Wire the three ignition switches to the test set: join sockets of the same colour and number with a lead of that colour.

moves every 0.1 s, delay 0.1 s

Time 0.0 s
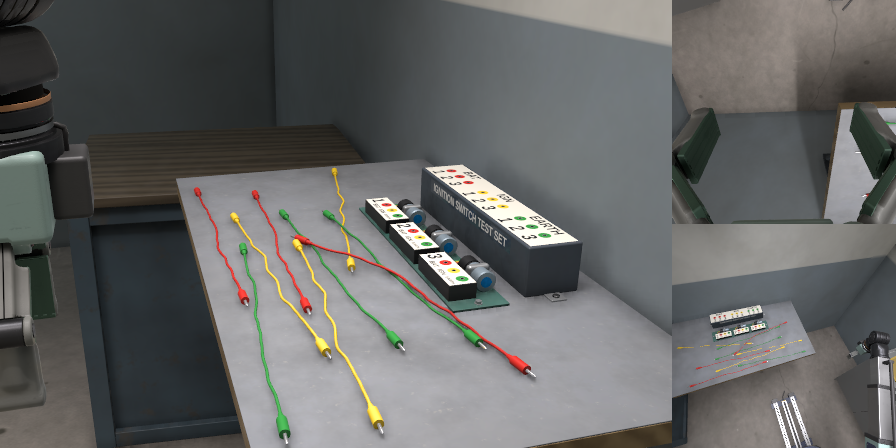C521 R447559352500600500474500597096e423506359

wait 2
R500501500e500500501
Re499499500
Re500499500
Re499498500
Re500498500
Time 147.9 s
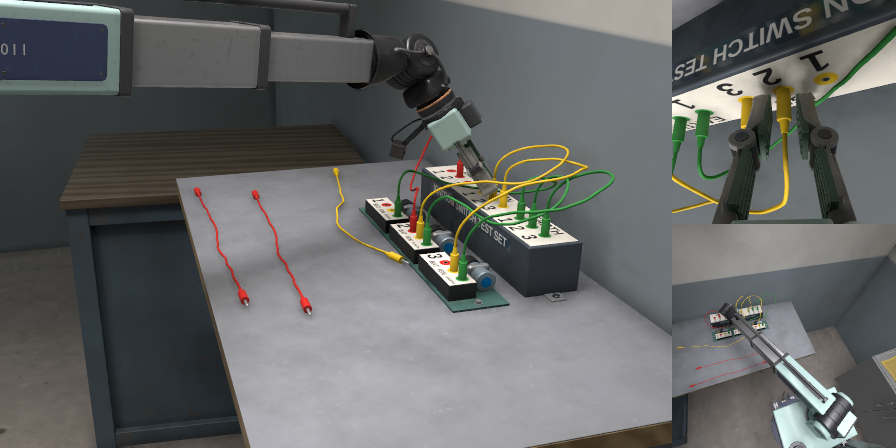C521 R555592543556582491518498598019e504542532

R500464500
R500453500
R500449500
R500452500
R500462500
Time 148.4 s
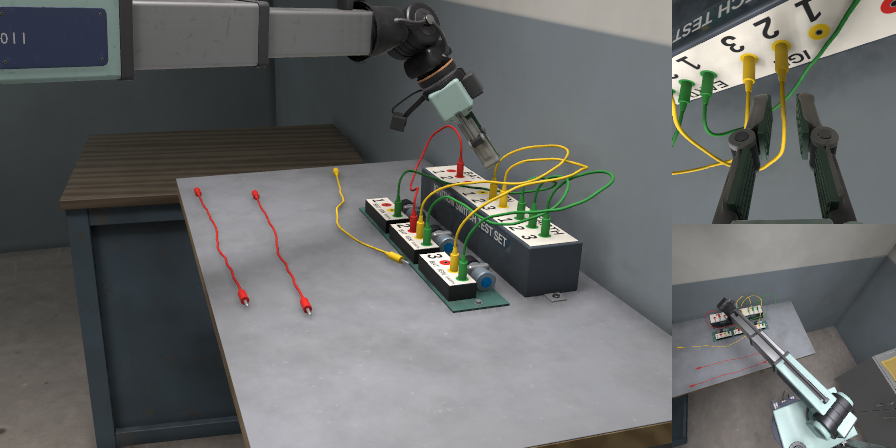C521 R555578543556582491518498598019e504530532

R500472500
R500484500
hold
hold
hold
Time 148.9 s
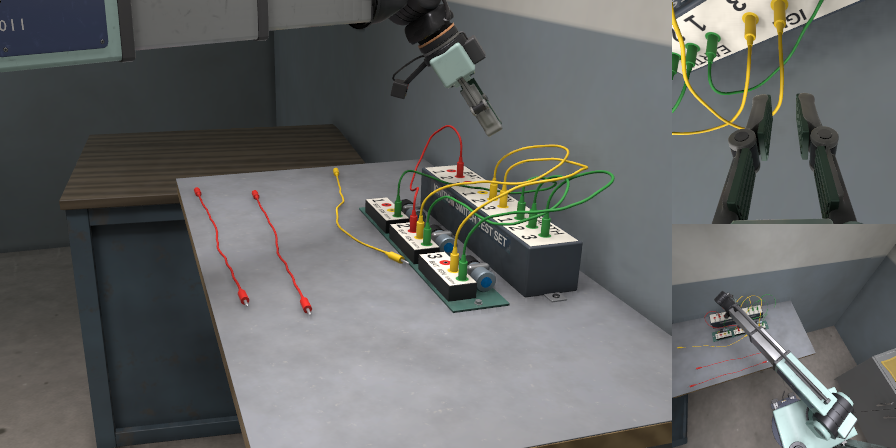C521 R555567543556582491518498598019e504520532

hold
R497488499
R493476498500498502500
R482465496500488508500
R471463494501478515500
R461470492500468521500
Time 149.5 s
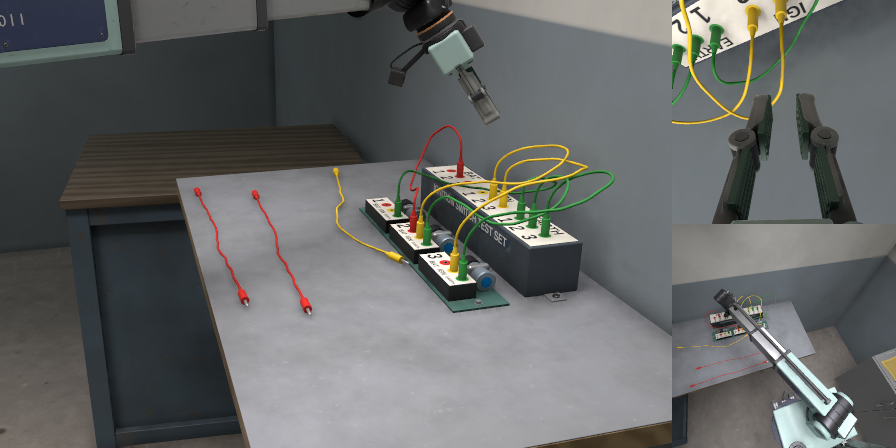C521 R553561543554584493515498599019e503515531

R455479491498463524500
R453490492495460525500
R453496493493459526500
R455502494490459525500
R457506494487459524500
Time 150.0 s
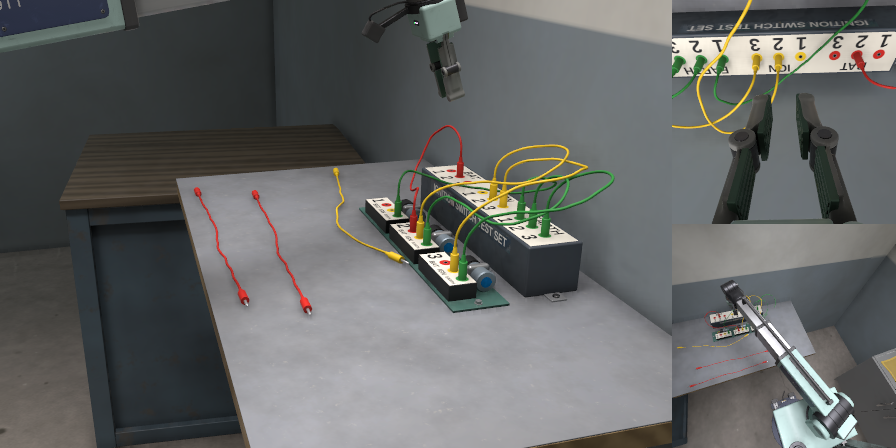C521 R537553539525596509468500595019e502501520

R459512495484458523500
R461517496482458521500
R465522497479458519500
R469527498477459516500
R474533499475459513500
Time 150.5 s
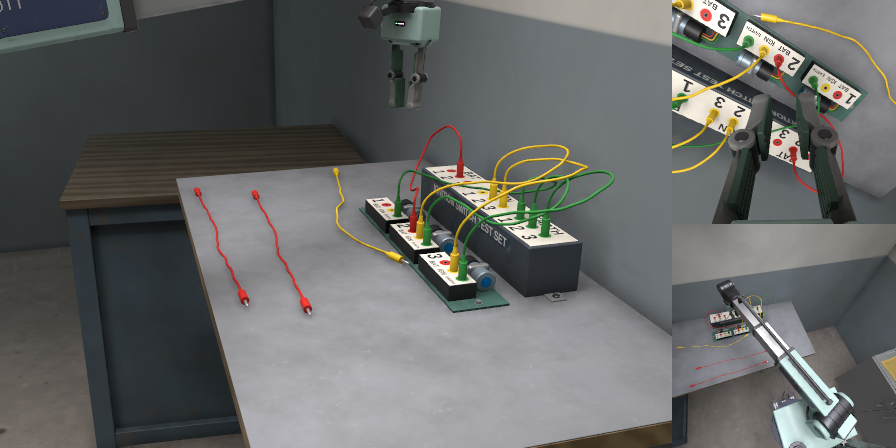C521 R520558537494599492421500562019e504504527

R479538500474459511500
R485542501473459507500
R489544501473459504500
R492547502473459501500
R493549501473459498500
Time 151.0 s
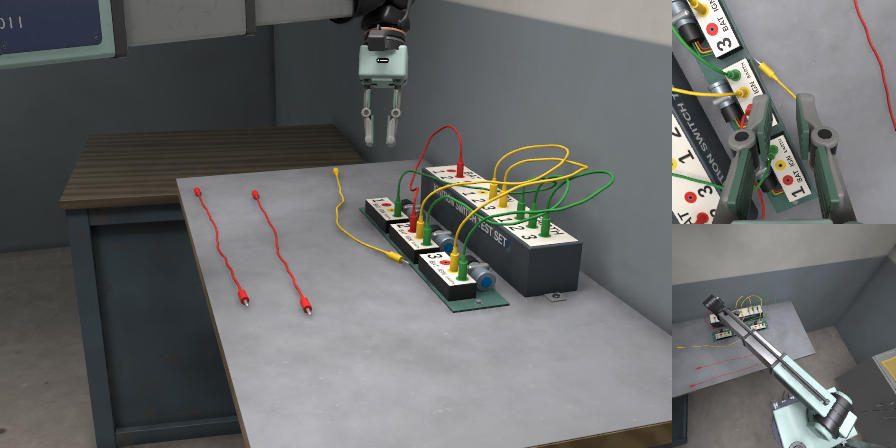C521 R512573537497589454400501509019e496522546

R494551501474460495500
R494552501476461493500
R495550501479466492500
R496546500483471492500
R498538500489480493500
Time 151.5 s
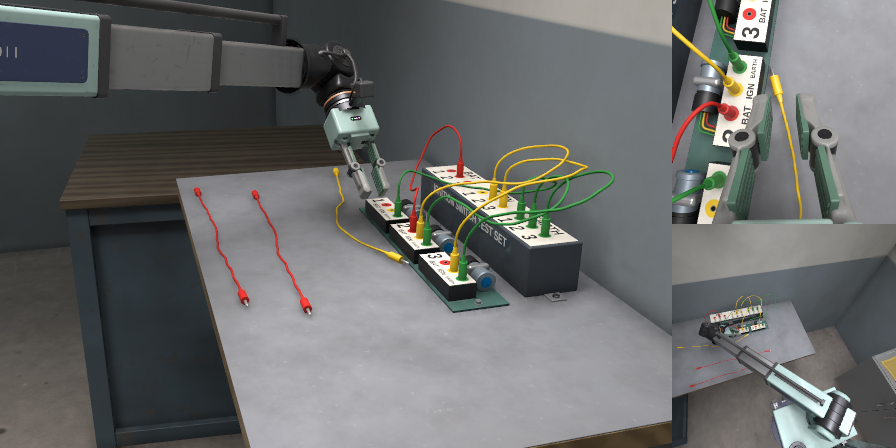C521 R510593537533567433410500456019e475551556

R499529500494488496500
R499518500
hold
R500503500
hold
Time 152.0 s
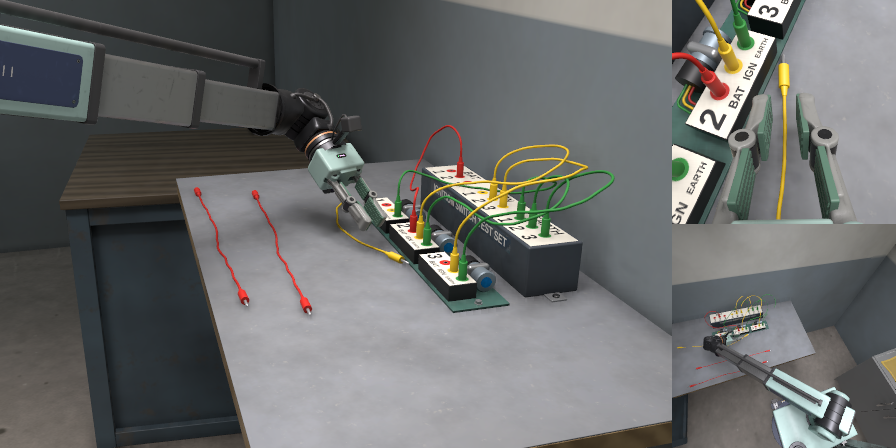C521 R509605537549557434420500440019e467565555

hold
R505504494
R509508487
R514513481
R515515479
R512517483
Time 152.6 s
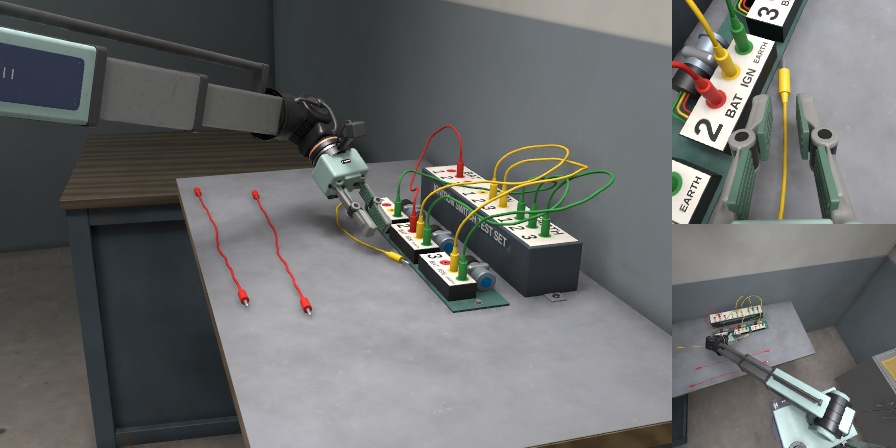C521 R511607534549558435420500440019e469567552

R508516489
R504512494
hold
hold
R500501500500500500481
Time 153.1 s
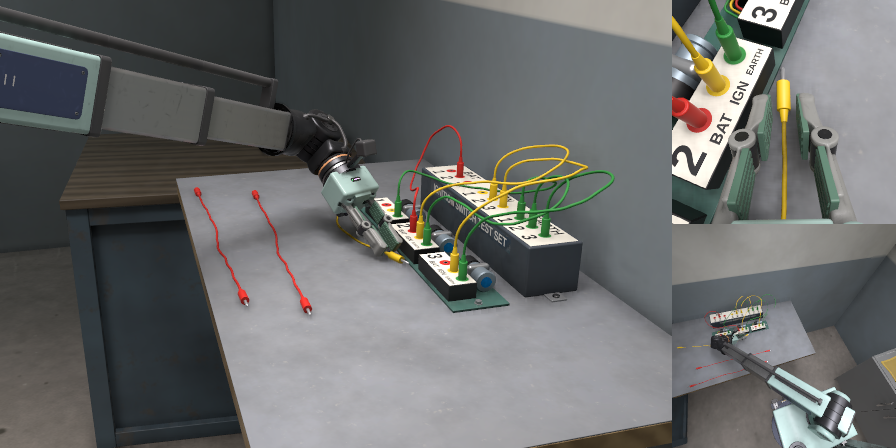C521 R515612530549558435420500440019e472572548

hold
hold
hold
hold
hold
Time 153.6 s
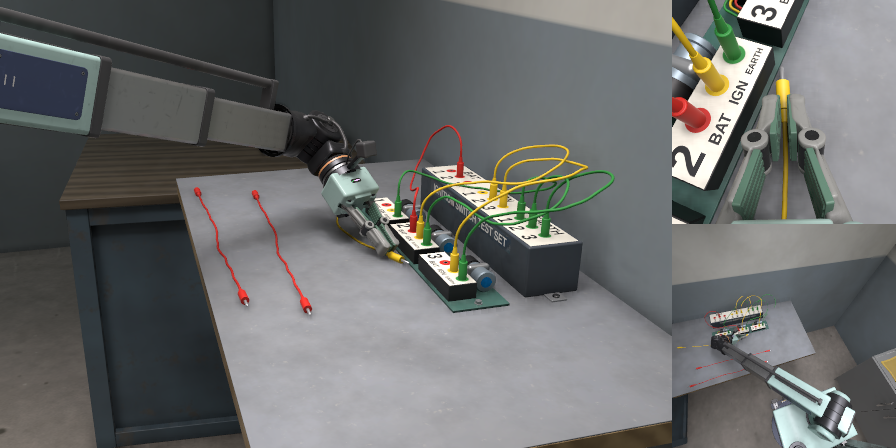C521 R515612530549558435420500440005e472572548

hold
hold
R495496499
R491493498
R489496497
R490502497500500500513
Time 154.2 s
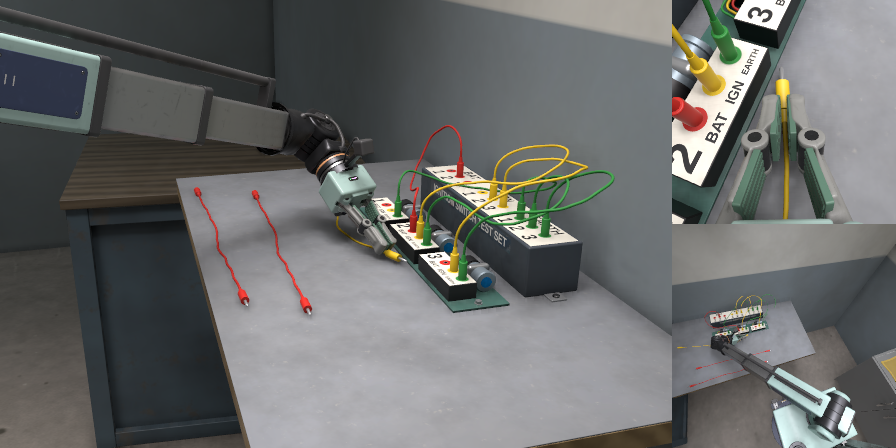C521 R513611529549558435420500440004e471571548

R494505498
hold
R499502500
hold
hold
hold
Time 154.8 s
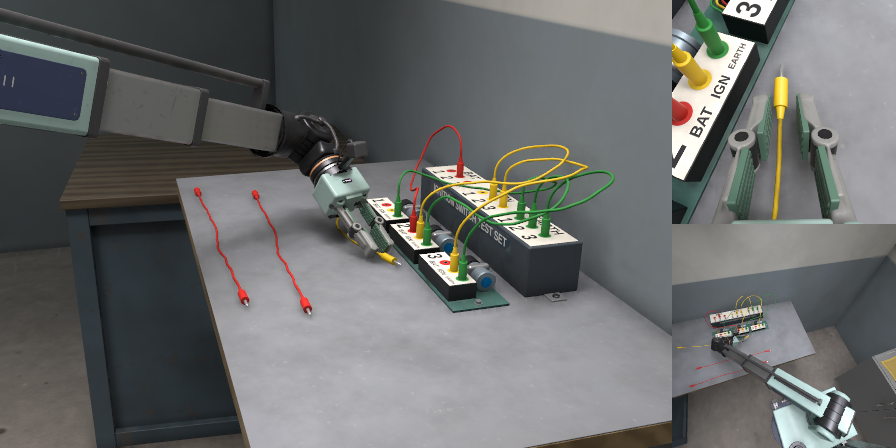C521 R511612529549558435420500440019e468572547

R496491504
R493483508
R491478510
R492480509
R495487507
R497493504
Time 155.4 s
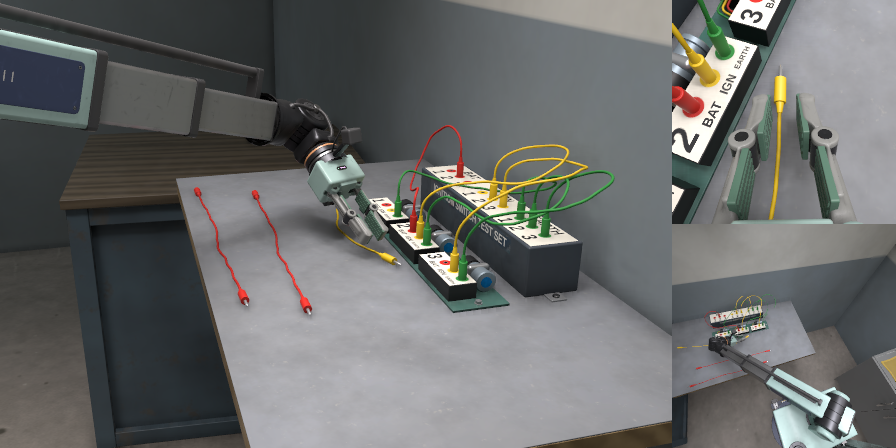C521 R509607531549558435420500440019e466567549

hold
hold
hold
R504505495
R509511490500501500500
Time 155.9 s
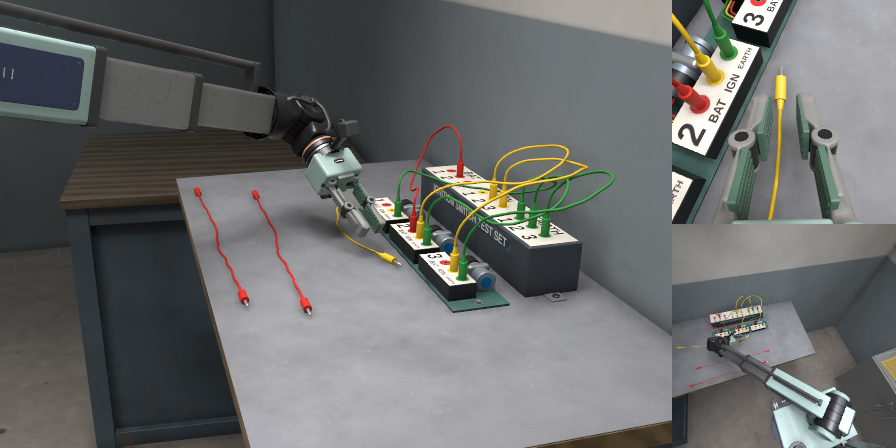C521 R508605532549558435420500440019e466565550

R514516485500503500500
R516519484500504500500
R513519487
R509517491
R504512495
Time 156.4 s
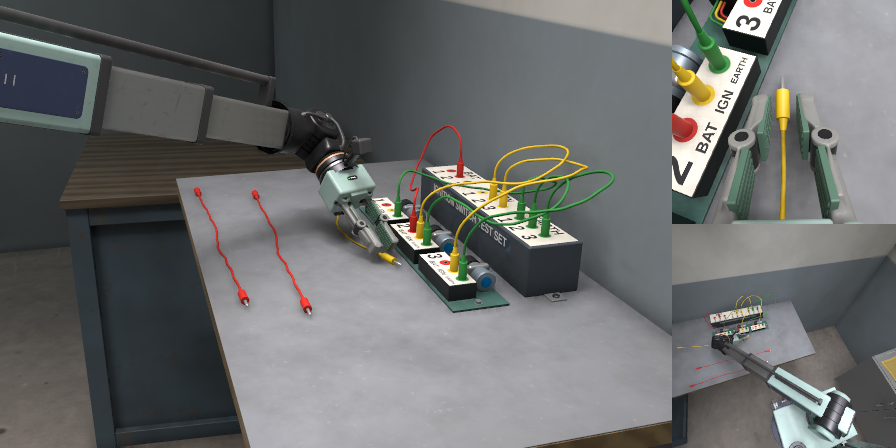C521 R513612527547558433418500443019e471570547

hold
hold
R500502499500500500491
R500502500500500500491
R500502499500500500491
hold
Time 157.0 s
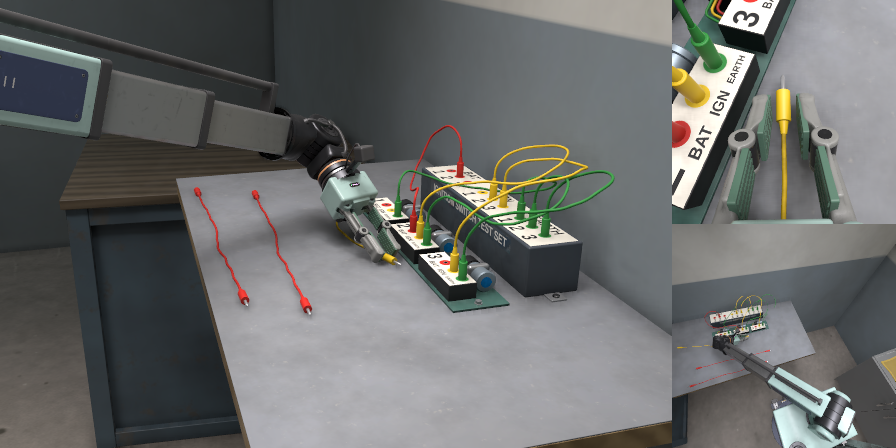C521 R514613526547557433418500443019e472573546

R501502500500500500494
R501502500500500500494
R501502500500500500494
hold
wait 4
R501491501502502501500
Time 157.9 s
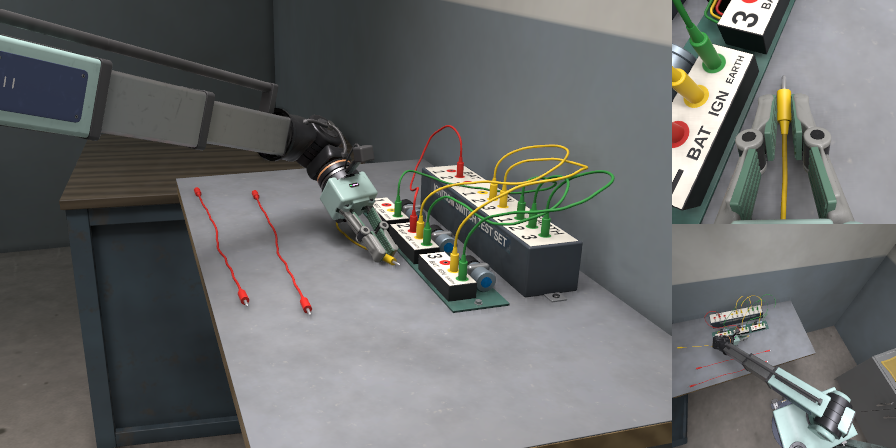C521 R513613526547557432418500443011e472573547

R501480502504505503500
R501466504511514506500
R501459507517523508500
R501456509523531510500
R501457511527535509500
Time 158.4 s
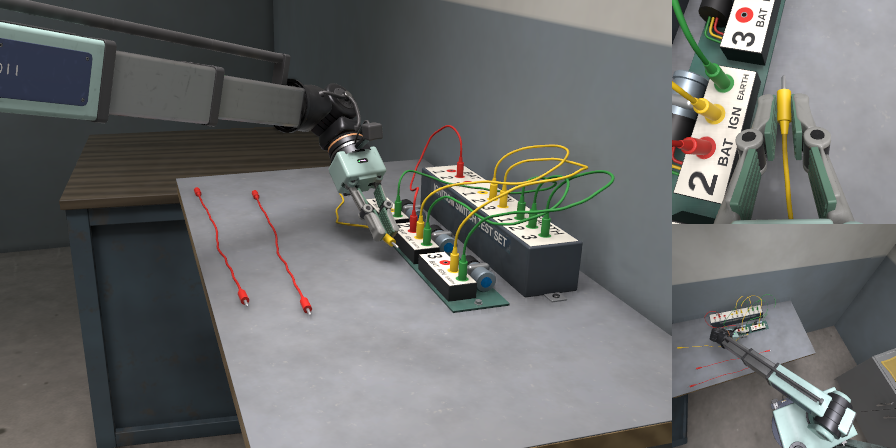C521 R514603528532568434410501457011e478562547

R501460512529536507500
R500463513530537505500
R499467515531537501500
R498470517531537498500
R497475521531537495500
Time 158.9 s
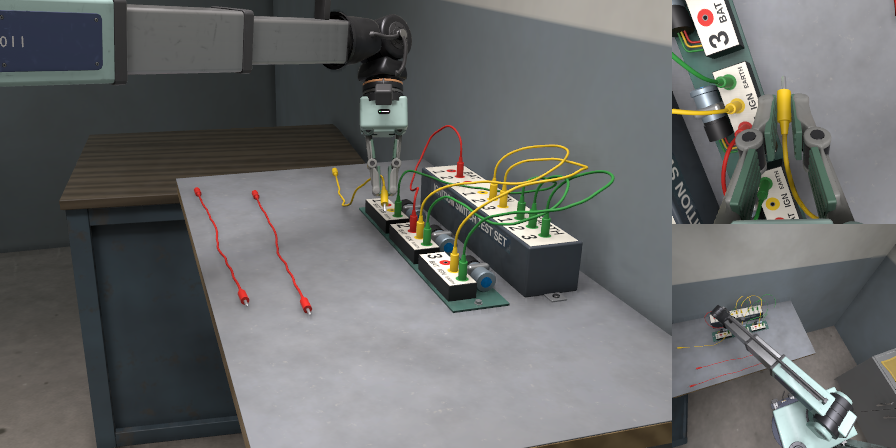C521 R514588533499592460400501507011e495536540

R496480525530537492500
R495486527529538489500
R494491530528538486500
R493496532526538482500
R492501534524537480500
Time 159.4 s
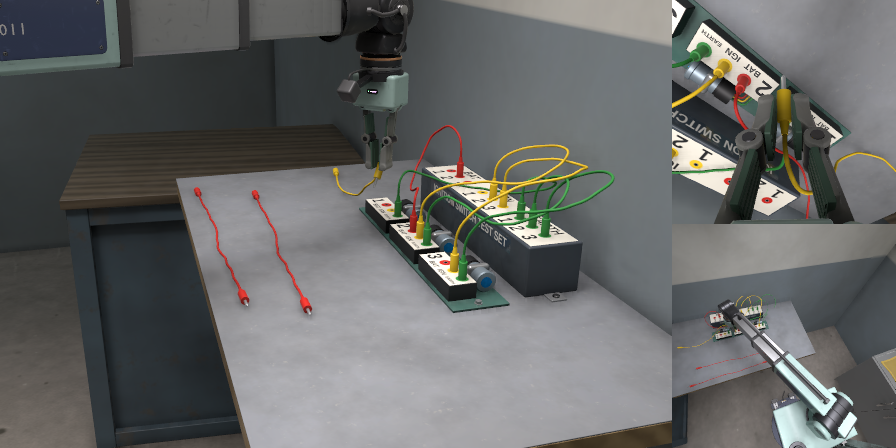C521 R512582543502600501417501556011e493524527

R493506535522537477500
R495510536519537475500
R501517535516536474500
R507523533513534474500
R514531526509525480500
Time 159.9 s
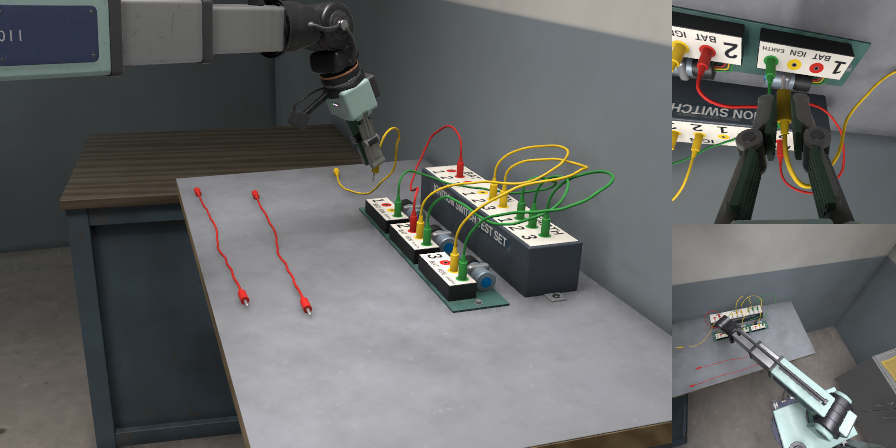C521 R511585557539591517457502590011e473530528

R519535518506516487500
R517533510
R513528504
R506517501500501499500
hold
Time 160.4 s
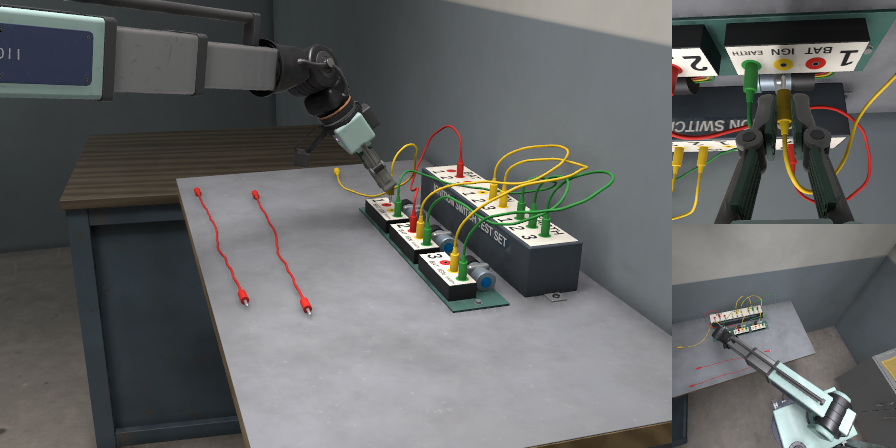C521 R516598563554583514474500597011e469545536

R501503500
hold
hold
hold
R500501501501500500500
R500503501
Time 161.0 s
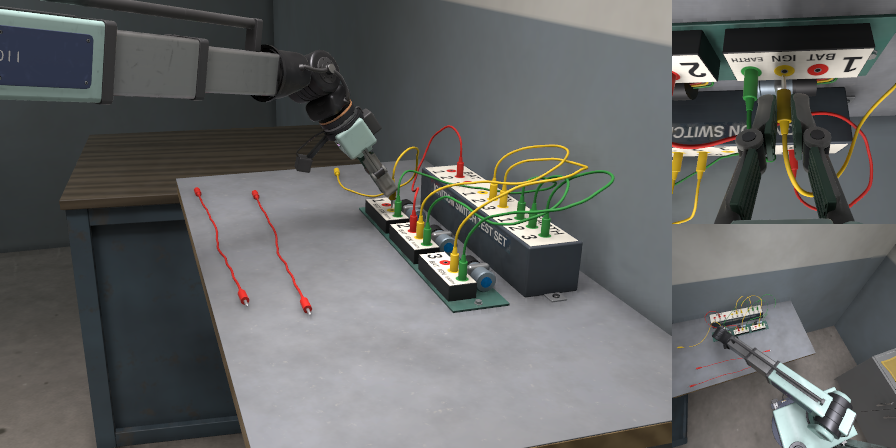C521 R517599563555583514475501597011e469547536

R500505501
R500506500
R500506500
R500506500
R500505500
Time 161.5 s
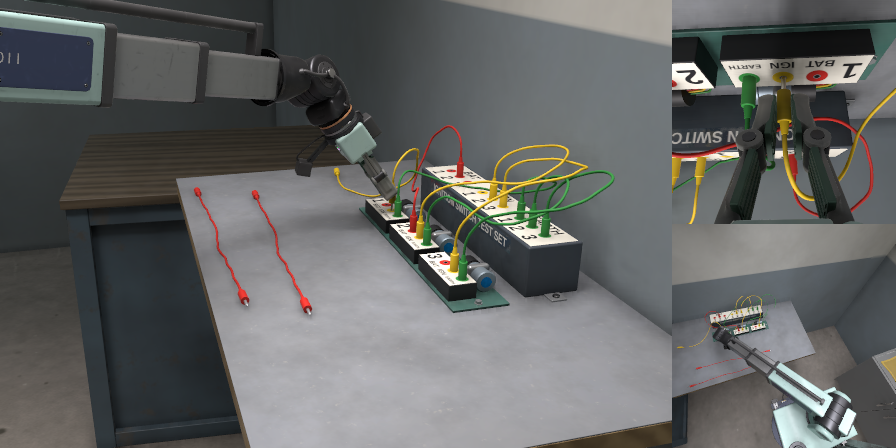C521 R517601563555582514475500597011e469549536

hold
hold
hold
R500509500
R500516500
R500521500
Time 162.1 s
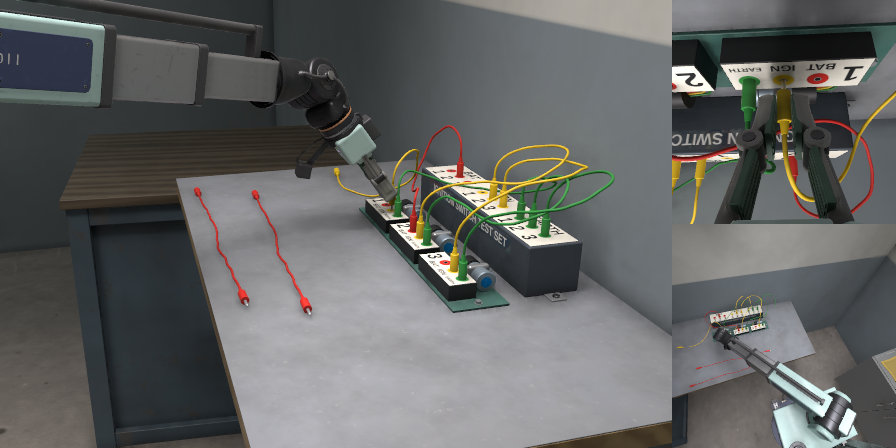C521 R517601563555582515475500597011e469550536

R500521500
hold
hold
R501508500
R501502500
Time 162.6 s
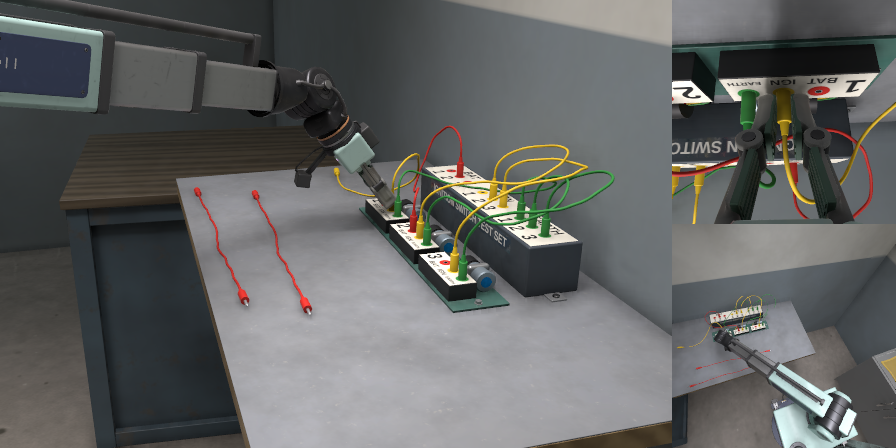C521 R517604563557581516474499597011e469553536

R501500500
R501498500
hold
hold
hold
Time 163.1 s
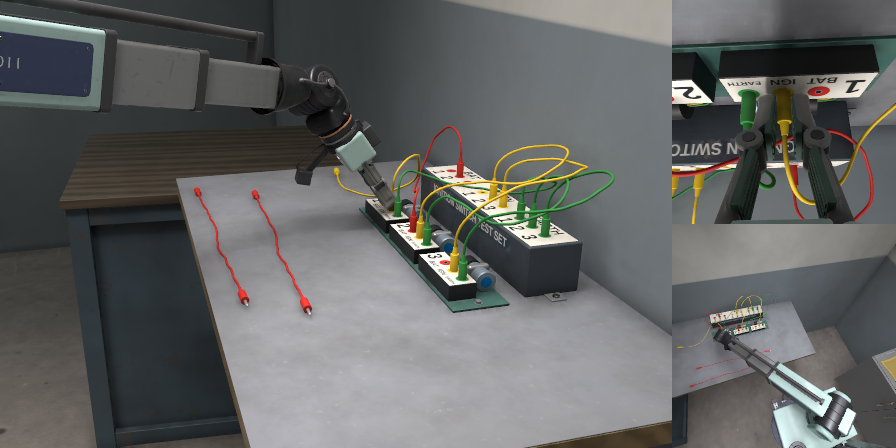C521 R517604563555582515475500597011e469552536

R500499500500500500510
R500499500500500500508
hold
hold
R500501500
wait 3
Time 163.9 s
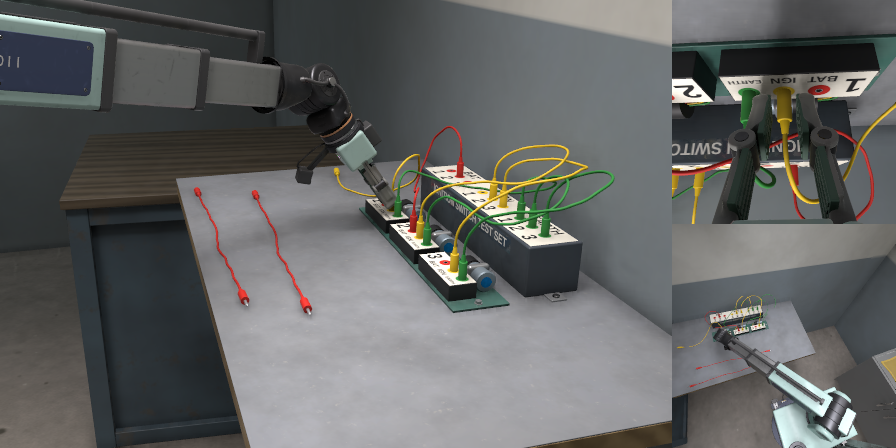C521 R517604563555583515475500597019e470552536

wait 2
R496488499
R491474498
R480455495499504503500
R471444495499509507500
R466442505498517515500
